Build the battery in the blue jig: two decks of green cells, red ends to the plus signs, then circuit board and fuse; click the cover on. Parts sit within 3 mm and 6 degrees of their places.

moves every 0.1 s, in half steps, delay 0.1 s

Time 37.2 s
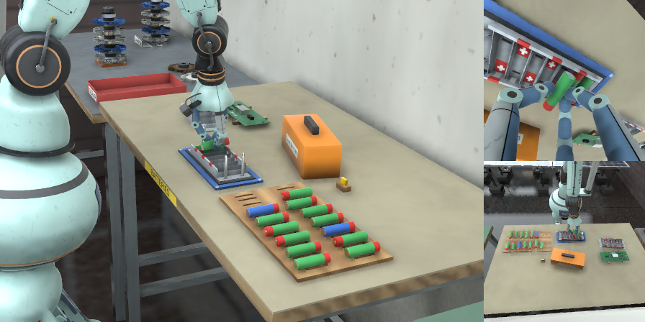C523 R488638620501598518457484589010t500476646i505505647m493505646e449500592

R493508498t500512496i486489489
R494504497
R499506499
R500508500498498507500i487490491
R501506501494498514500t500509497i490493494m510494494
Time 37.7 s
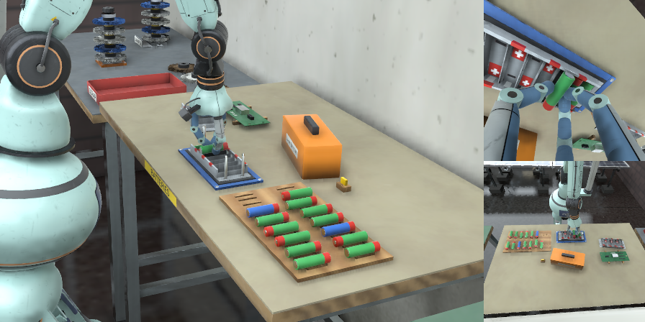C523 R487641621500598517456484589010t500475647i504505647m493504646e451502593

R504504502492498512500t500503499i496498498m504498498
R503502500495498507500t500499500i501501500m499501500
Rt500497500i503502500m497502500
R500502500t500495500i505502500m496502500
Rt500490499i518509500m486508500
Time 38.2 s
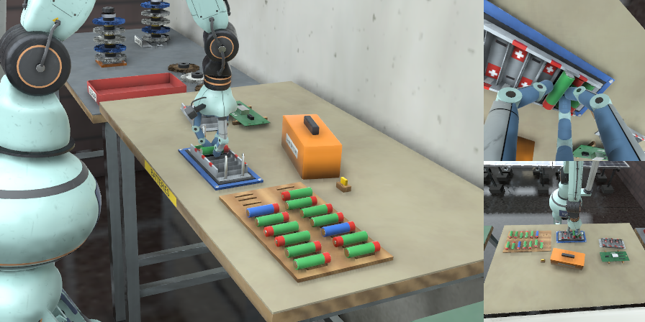C523 R487641621493599514456485588015t500473647i506506647m491506647e454504594

Rt500495499i520509499m485508500
Rt500501499i520509499m485508500
R500498500t500508500m489506500
R500484500i502500500m492504500
R503466500i497498501m498501500
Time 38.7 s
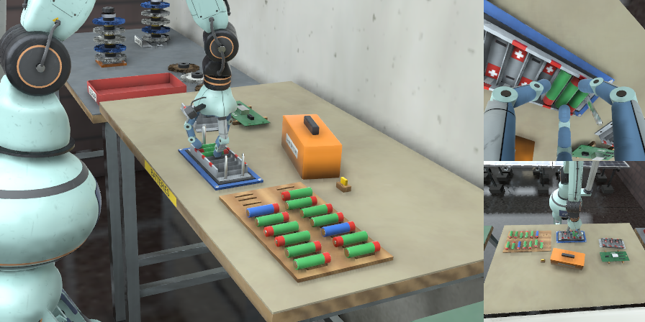C523 R487641621493599514456485588044t500471647i528516646m475515646e454504594

R504446496i495498501m503498500
R512436486
R531454466499500501500i498499500
R553478446497500500500
R568494432493502498500
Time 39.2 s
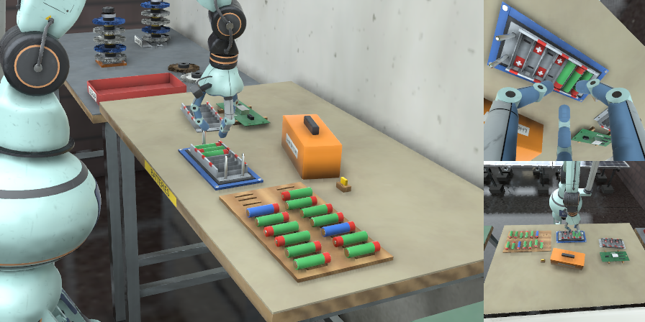C523 R492628615493599513456485589037t500474647i523513646m476514646e447498589

R572500425490502495500
R573502422488502492500
R573502422486502491500
R573500422488502492500
R574500421488502492500
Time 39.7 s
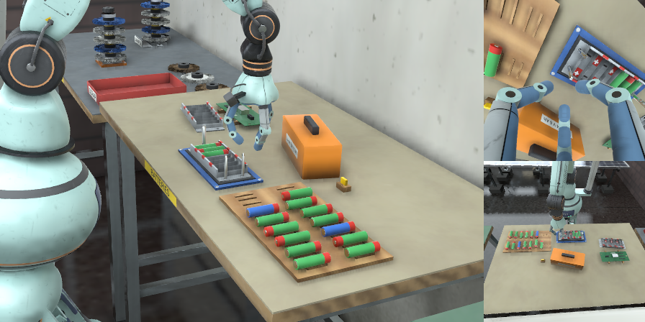C523 R512628594498600504457496590037t500474647i523513646m477513646e454502584

R573502422488502492500
R571506426488500492500
R559522437490500495500
R544538454
R525544474497500497500
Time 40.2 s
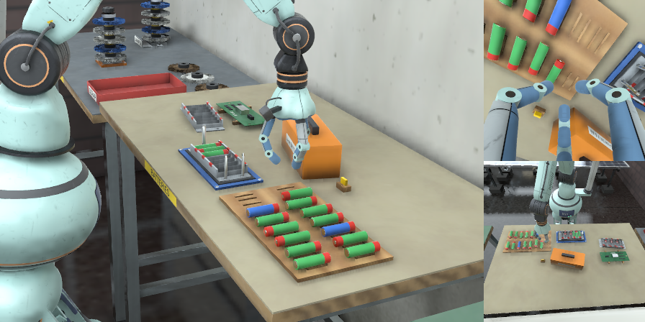C523 R530631575502600495458505591037t500474647i523513646m477513646e465508578

R509540492
R500524500
hold
hold
R499516501
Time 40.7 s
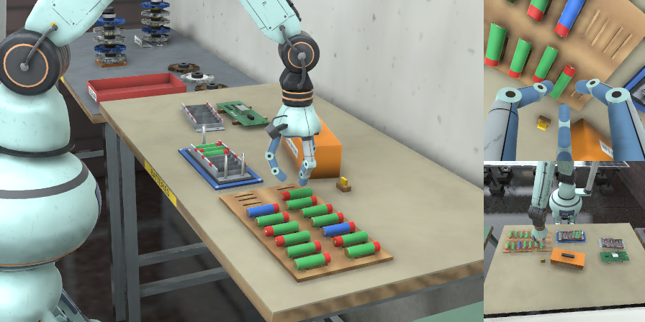C523 R532637573503600494458507591037t500474647i523513646m477513646e470513577

R499532501499500501500
R500538500
R501534499t500505500i496498500m503498500
R499522499
R500508500t500505500i496498500m503498500
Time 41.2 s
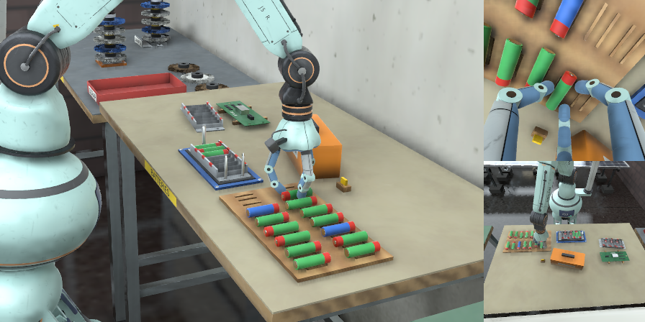C523 R532645573502600493458507590034t500476647i522512646m478513646e474517578

R499502501t500503500i496498500m503498500
R498500504t500500499i496498500m503498500
Rt500500499i496498500m503498500
R497500503i496497500m504498500
Rt500501500i496497500
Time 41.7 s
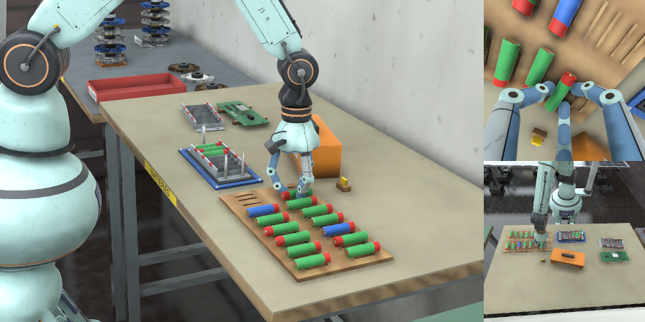C523 R532646573503600493458507591026t500476647i516509647m482510646e475517578

Rt500501500i496497500m504498500
Ri496498500
Ri495497500m504498501
Ri499499499m504498500
Ri500500499m504498500
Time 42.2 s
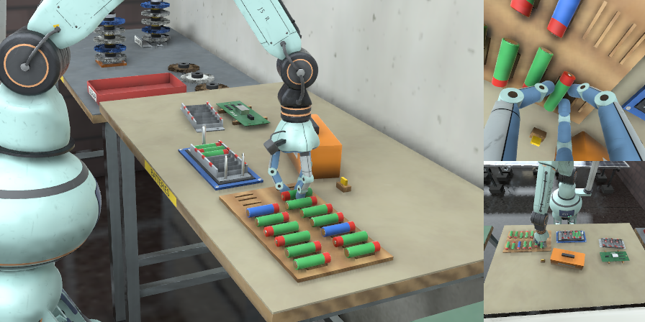C523 R531645573503600493458507591020t500475647i511507647m487508647e474517578

Rm505497499
Rm505497500
hold
Rm505496499
R500502500m506495499
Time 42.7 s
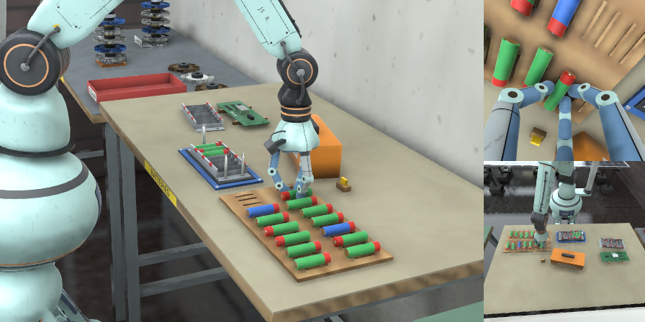C523 R531645573503600494458507591018t500475647i512507646m491507648e474517578

Rt500505498i497498498m505496496
Rt500509496i492495495m510493493
Rt500514495i487492493m514490490
Rt500513495
R500498500
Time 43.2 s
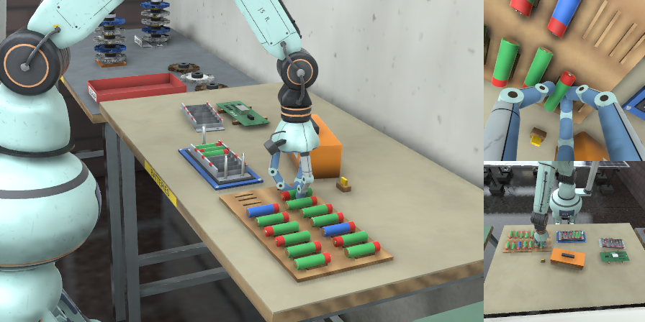C523 R532646573503600494458507591012t500477647i508506644m495507646e474517578

R500484500
R500464500
R497436503
R493416510
R475426529503500500500
